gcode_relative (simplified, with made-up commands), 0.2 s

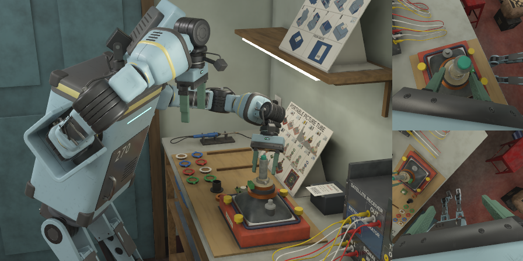R 403 -182 526, 0 0 -100, 0 -100 0, 110. L 515 197 205, 1 -57 -82, -100 -1 0, 57. Base. Camera 844 -1352 926, -33 88 -34, 94 34 -2

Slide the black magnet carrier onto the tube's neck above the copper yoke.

T2 G91 G1 X-11.7 Y15.6 Z10.6
